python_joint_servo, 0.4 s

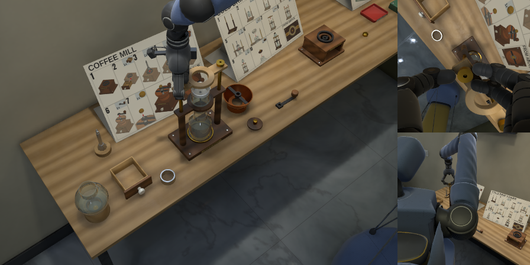R joints 120 3 -146 70 -46 45 -123, 969 -67 1097, 0 0 -100, 22 -97 0, 25, tips 0 -24 159, 15 23 160, -15 23 160. Torso joints 755. Base. Camera 706 772 2059, 14 -58 -81, -97 -24 0
arm.servo_j([2.095, 0.059, -2.549, 1.226, -0.803, 0.779, -2.151])
arm.gripper.move(0.025)
arm.move_thumb(0.000, -0.024, 0.159)
arm.move_index(0.015, 0.023, 0.160)
arm.move_middle(-0.015, 0.023, 0.160)
torso.move(0.755)
base.move(0.000, 0.000, 0.000)

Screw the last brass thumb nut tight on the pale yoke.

arm.servo_j([2.101, 0.057, -2.564, 1.233, -0.779, 0.785, -2.676])
arm.move_thumb(0.000, -0.024, 0.158)
